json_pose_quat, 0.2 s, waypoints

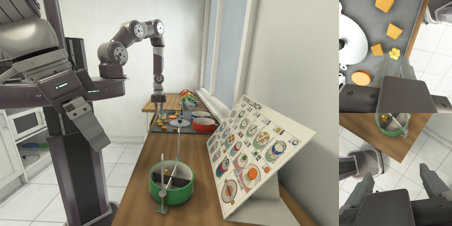R 483 -5 1120, -2 36 -93, 100 4 0, 94. L -10 484 949, 1 -1 -100, -62 -78 0, 24. Base. Camera 797 -52 1250, -75 58 -30, 61 79 1
{"right": {"position": [0.483, -0.005, 1.120], "rotation": [0.133, -0.681, -0.709, -0.127], "gripper": 0.094}, "left": {"position": [-0.010, 0.484, 0.949], "rotation": [0.001, 0.944, -0.329, 0.005], "gripper": 0.024}, "base": [0.000, 0.000, 0.000]}

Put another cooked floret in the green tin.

{"right": {"position": [0.484, -0.005, 1.120], "rotation": [0.131, -0.683, -0.707, -0.126]}, "left": {"position": [-0.022, 0.493, 0.948], "rotation": [0.000, 0.943, -0.332, -0.001]}}
